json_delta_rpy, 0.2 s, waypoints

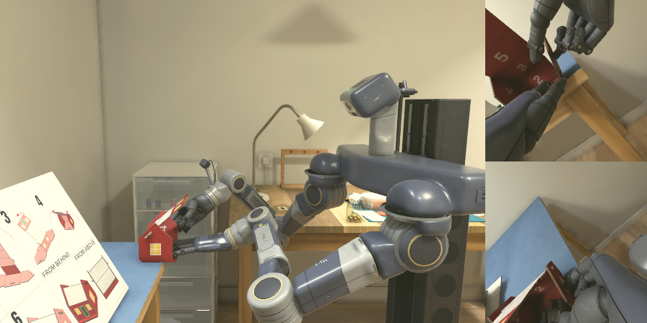R 533 -223 878, 50 80 -34, 69 -61 -41, 18, tips 15 24 125, 15 70 125, 6 43 74, -10 40 66, -22 39 60. L 486 -159 768, 41 -7 -91, -89 18 -41, 29, tips 56 -104 74, 27 -143 97, 4 -153 102, -18 -145 97, -40 -123 85. Base. Camera 563 858 1231, -20 -97 -15, -98 21 0

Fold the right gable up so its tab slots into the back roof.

{"right": {"position": {"x": 1.6, "y": 5.1, "z": 0.2}, "rotation": {"roll": 0.0, "pitch": 0.0, "yaw": 0.1}, "grip": 0.18, "thumb": {"thumb_x": -0.5, "thumb_y": 0.0, "thumb_z": 0.0}, "index": {"index_x": 0.0, "index_y": -1.6, "index_z": -0.3}, "middle": {"middle_x": -0.4, "middle_y": 0.1, "middle_z": 0.6}, "ring": {"ring_x": 0.7, "ring_y": 0.0, "ring_z": -0.1}, "little": {"little_x": 1.0, "little_y": 0.0, "little_z": -0.5}}, "left": {"position": {"x": -2.8, "y": 1.3, "z": -15.4}, "rotation": {"roll": 1.2, "pitch": 4.2, "yaw": -0.3}, "grip": 0.15, "thumb": {"thumb_x": 0.0, "thumb_y": -0.1, "thumb_z": -0.1}, "index": {"index_x": 0.0, "index_y": 9.0, "index_z": 10.0}, "middle": {"middle_x": 1.1, "middle_y": 14.9, "middle_z": 13.9}, "ring": {"ring_x": 0.1, "ring_y": 4.0, "ring_z": 5.1}, "little": {"little_x": 0.2, "little_y": 0.1, "little_z": 0.5}}, "base": {"forward": -0.1, "left": -0.1, "turn_left": 0.0}}
